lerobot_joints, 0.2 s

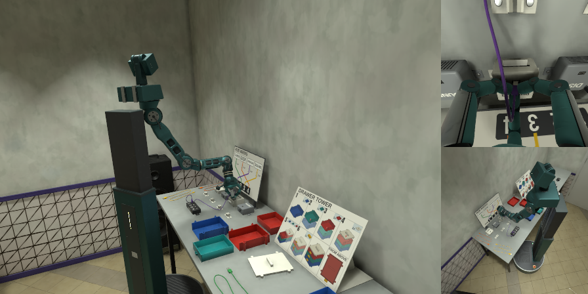R joints 38 23 66 -30 -92 -61, 418 -317 52, 28 -10 -96, 86 46 20, 5, tips 0 -12 136, 12 7 136, -6 3 133. Torso joints 792. Base. Camera -1132 -1317 825, 80 56 -23, 56 -82 -6
{"j1.pos": 38.1, "j2.pos": 22.8, "j3.pos": 66.4, "j4.pos": -30.2, "j5.pos": -91.9, "j6.pos": -60.8, "grip.pos": 4, "thumb_x.pos": 0.0, "thumb_y.pos": -12.1, "thumb_z.pos": 136.3, "index_x.pos": 12.1, "index_y.pos": 7.0, "index_z.pos": 136.2, "middle_x.pos": -5.9, "middle_y.pos": 3.4, "middle_z.pos": 133.3, "t1.pos": 791.7, "forward.pos": 0.0, "left.pos": 0.0, "turn_left.pos": 0.0}

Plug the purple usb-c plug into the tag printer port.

{"j1.pos": 36.8, "j2.pos": 19.2, "j3.pos": 70.5, "j4.pos": -32.3, "j5.pos": -89.0, "j6.pos": -57.0, "grip.pos": 0, "thumb_x.pos": 0.0, "thumb_y.pos": -6.4, "thumb_z.pos": 132.5, "index_x.pos": 2.8, "index_y.pos": 3.8, "index_z.pos": 131.9, "middle_x.pos": -2.8, "middle_y.pos": 2.3, "middle_z.pos": 131.0, "t1.pos": 791.6, "forward.pos": 0.0, "left.pos": 0.0, "turn_left.pos": 0.0}
